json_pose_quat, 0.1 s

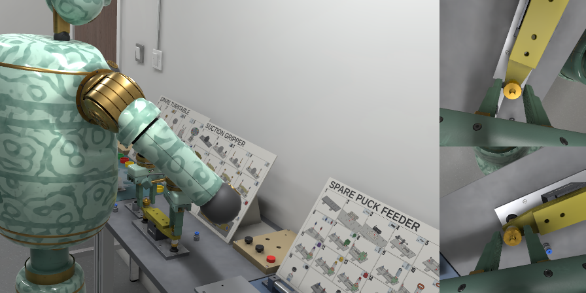R 309 -132 82, 0 0 -100, 35 94 0, 34. L 343 65 82, 0 0 -100, -100 3 0, 34. Base. Camera -520 -1181 741, 65 70 -30, 75 -66 7
{"right": {"position": [0.309, -0.132, 0.082], "rotation": [0.002, -0.176, -0.984, -0.001], "gripper": 0.034}, "left": {"position": [0.343, 0.065, 0.082], "rotation": [0.001, 0.695, -0.719, 0.001], "gripper": 0.034}, "base": [0.000, 0.000, 0.000]}

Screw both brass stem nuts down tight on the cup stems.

{"right": {"position": [0.308, -0.132, 0.083], "rotation": [-0.002, -0.116, -0.993, 0.001], "gripper": 0.040}, "left": {"position": [0.343, 0.065, 0.083], "rotation": [0.001, 0.734, -0.679, 0.001], "gripper": 0.041}}
